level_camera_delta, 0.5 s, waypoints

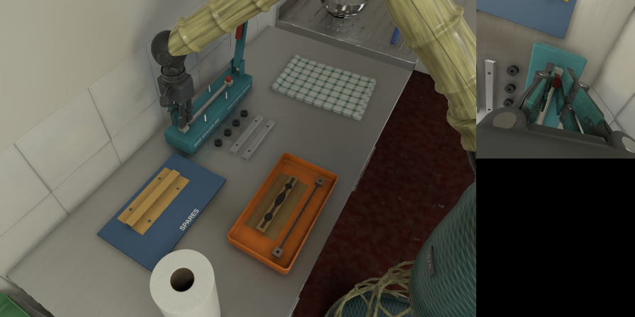R -169 726 729, 0 100 0, -85 0 52, 13. Base. Camera 832, -1 78 62, 100 1 0

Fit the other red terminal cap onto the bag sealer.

R500507498500500499487 B500500500
